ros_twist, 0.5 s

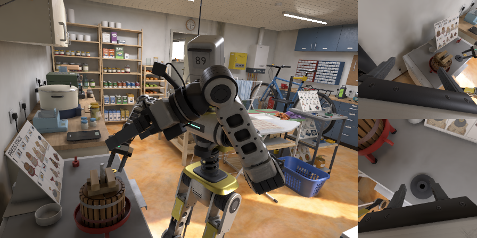R 358 -288 44, 51 24 -83, 42 -91 0, 60. L 561 251 431, 49 -64 -59, -85 -49 -18, 110. Base. Camera 766 631 601, -64 -72 -28, -76 65 7

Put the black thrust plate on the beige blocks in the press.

right_twist: {linear: {x: -0.012, y: -0.019, z: -0.018}, angular: {x: -0.01, y: 0.01, z: -0.07}}
right_gripper: {position: 0.060}
left_twist: {linear: {x: 0.000, y: 0.000, z: 0.000}, angular: {x: 0.00, y: 0.00, z: 0.00}}
left_gripper: {position: 0.110}
cmd_vel: {linear: {x: 0.000, y: 0.000}, angular: {z: 0.000}}
